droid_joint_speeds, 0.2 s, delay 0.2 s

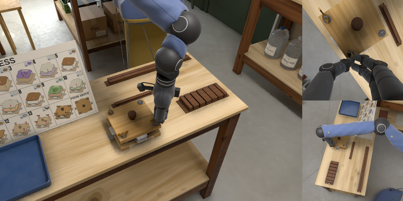R joints 111 8 -133 54 -76 41 -29, 989 -153 954, -9 -5 -99, -94 34 7, 0, tips 0 -6 176, 15 10 178, -15 7 176. Torso joints 604. Base. Camera 1572 -300 1626, -70 14 -70, 20 98 0

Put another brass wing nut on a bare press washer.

[-0.08, 0.01, 0.13, -0.14, -0.13, -0.05, 0.52, 1.00, 0.000, 0.000, 0.000, 0.000, 0.000, 0.000, 0.000, 0.000, 0.000, 0.000, 0.000, 0.000, 0.00]
